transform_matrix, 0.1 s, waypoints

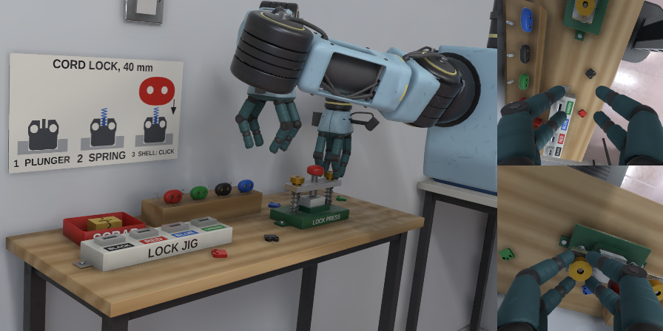R 376 31 103, 0 0 -100, -33 95 0, 13, tips 19 -14 131, 19 14 131, -19 14 131, -19 -14 131. L 352 273 182, 0 0 -100, -97 -24 0, 35, tips 19 26 131, 19 -26 131, -19 -25 132, -19 26 132. Base. Camera -417 1114 360, 68 -71 -19, -71 -70 9
right matrix: -0.946 -0.325 -0.001 0.376 -0.325 0.946 -0.004 0.031 0.002 -0.004 -1.000 0.103; gripper: 0.013; thumb: 0.019 -0.014 0.131; index: 0.019 0.014 0.131; middle: -0.019 0.014 0.131; ring: -0.019 -0.014 0.131
left matrix: 0.235 -0.972 -0.002 0.352 -0.972 -0.235 0.003 0.273 -0.003 0.001 -1.000 0.182; gripper: 0.035; thumb: 0.019 0.026 0.131; index: 0.019 -0.026 0.131; middle: -0.019 -0.025 0.132; ring: -0.019 0.026 0.132
base: 0.000 0.000 0.000

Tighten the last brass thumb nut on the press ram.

right matrix: -0.552 -0.834 0.001 0.377 -0.834 0.552 -0.005 0.032 0.004 -0.003 -1.000 0.108; thumb: 0.019 -0.015 0.131
left matrix: 0.235 -0.972 -0.002 0.351 -0.972 -0.235 0.003 0.273 -0.004 0.001 -1.000 0.182; gripper: 0.036; ring: -0.019 0.026 0.131
